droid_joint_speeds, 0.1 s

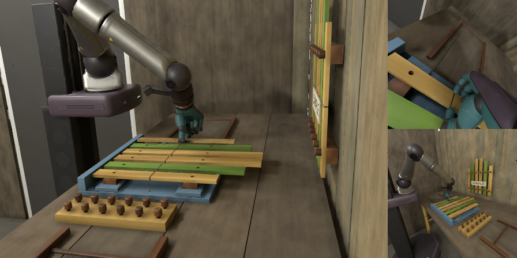R joints 71 57 51 102 -18 54 -107, 410 -153 34, -1 -11 -99, -1 99 -11, 19, tips 16 23 107, 17 69 108, 6 45 63, -10 43 56, -22 42 51. Torso joints 650. Base. Camera 730 -1173 362, -26 93 -26, 96 26 -5

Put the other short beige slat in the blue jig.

[0.00, 0.00, 0.00, 0.00, 0.00, 0.00, 0.00, 0.95, 0.000, 0.000, 0.000, 0.000, 0.000, 0.000, 0.000, 0.000, 0.000, 0.000, 0.000, 0.000, 0.000, 0.000, 0.000, 0.000, 0.000, 0.000, 0.00]
